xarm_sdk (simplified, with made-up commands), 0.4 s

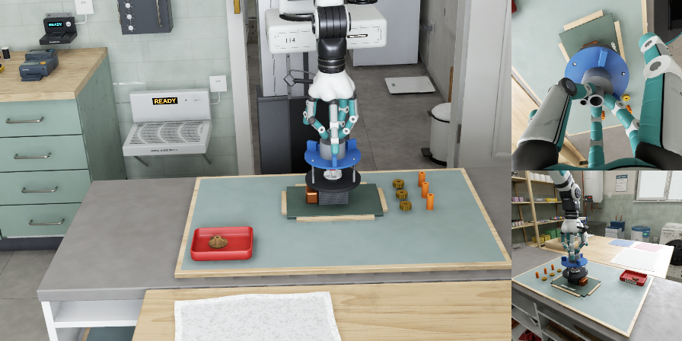R 577 8 196, 0 0 -100, -24 97 0, 18, tips 0 -17 146, 89 -29 145, 10 13 146, -11 14 146, -100 -33 140. Base. Camera 2062 -191 849, -90 1 -44, 4 100 -6
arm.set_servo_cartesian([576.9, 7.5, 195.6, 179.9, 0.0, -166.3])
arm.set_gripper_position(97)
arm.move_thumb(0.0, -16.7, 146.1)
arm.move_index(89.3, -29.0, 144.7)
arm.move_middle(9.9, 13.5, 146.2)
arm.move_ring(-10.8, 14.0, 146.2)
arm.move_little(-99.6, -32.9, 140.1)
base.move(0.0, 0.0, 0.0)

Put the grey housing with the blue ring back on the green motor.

arm.set_servo_cartesian([576.8, 7.9, 170.8, 179.9, 0.0, -166.3])
arm.set_gripper_position(17)
arm.move_thumb(0.0, -1.7, 137.5)
arm.move_index(89.8, -29.1, 144.5)
arm.move_middle(2.8, 2.5, 139.2)
arm.move_ring(-3.3, 2.2, 139.1)
arm.move_little(-99.8, -32.7, 140.3)
base.move(-0.1, 0.1, 0.0)
